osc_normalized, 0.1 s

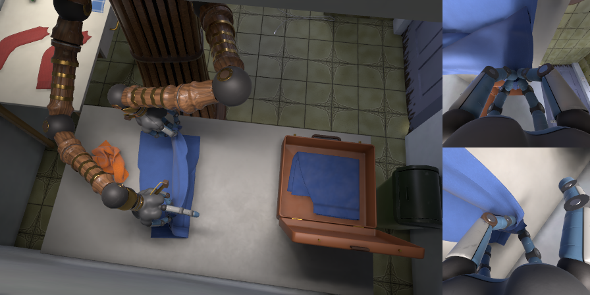R 779 85 173, 7 50 -86, 99 -14 0, 1, tips 0 -15 178, 115 0 177, 0 6 179, -116 0 177. L 456 87 233, 6 49 -87, -79 -51 -34, 10, tips 0 16 176, 9 0 173, 1 -14 174, -13 1 174. Base. Camera 980 304 1477, -34 -2 -94, 1 100 -2

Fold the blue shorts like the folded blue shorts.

[0.007, 0.052, 0.039, -0.015, 0.003, 0.001, 1.00, 0.000, 0.000, 0.000, 0.000, 0.000, 0.000, 0.000, 0.000, 0.000, 0.000, 0.000, 0.000, 0.011, 0.076, 0.073, -0.031, 0.001, -0.001, 1.00, 0.000, 0.000, 0.000, 0.000, 0.000, 0.000, 0.000, 0.000, 0.000, 0.000, 0.000, 0.000, 0.000, 0.000, 0.000]
